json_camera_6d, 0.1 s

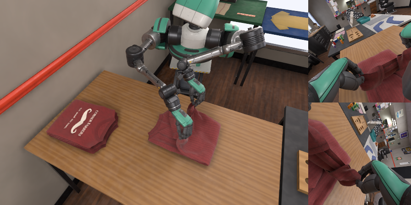R 129 152 918, -15 89 44, 89 32 -33, 0, tips 15 42 123, 21 58 126, 4 58 126, -12 52 122, -28 54 109. L 219 2 1047, -8 83 56, -90 -29 31, 0, tips 19 -44 123, 21 -58 126, 4 -56 126, -12 -50 122, -28 -52 109. Base. Camera 1746, -3 -67 -74
{"right": {"position": [0.129, 0.152, 0.918], "rotation": [0.434, -0.335, 0.836, 0.888, 0.317, -0.334], "gripper": 0.000, "thumb": [0.015, 0.042, 0.123], "index": [0.021, 0.058, 0.126], "middle": [0.004, 0.058, 0.126], "ring": [-0.012, 0.052, 0.122], "little": [-0.028, 0.054, 0.109]}, "left": {"position": [0.219, 0.002, 1.047], "rotation": [-0.420, 0.478, -0.771, -0.904, -0.292, 0.312], "gripper": 0.000, "thumb": [0.019, -0.044, 0.123], "index": [0.021, -0.058, 0.126], "middle": [0.004, -0.056, 0.126], "ring": [-0.012, -0.050, 0.122], "little": [-0.028, -0.052, 0.109]}, "base": [0.000, 0.000, 0.000]}

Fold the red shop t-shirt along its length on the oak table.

{"right": {"position": [0.152, 0.155, 0.915], "rotation": [0.406, -0.346, 0.846, 0.903, 0.293, -0.313], "gripper": 0.000, "thumb": [0.017, 0.054, 0.118], "index": [0.021, 0.048, 0.123], "middle": [0.004, 0.053, 0.123], "ring": [-0.012, 0.052, 0.122], "little": [-0.028, 0.054, 0.109]}, "left": {"position": [0.234, 0.002, 1.046], "rotation": [-0.390, 0.488, -0.781, -0.919, -0.268, 0.291], "gripper": 0.000, "thumb": [0.017, -0.055, 0.118], "index": [0.020, -0.046, 0.122], "middle": [0.004, -0.051, 0.124], "ring": [-0.012, -0.050, 0.122], "little": [-0.028, -0.052, 0.109]}, "base": [0.001, 0.000, -0.029]}
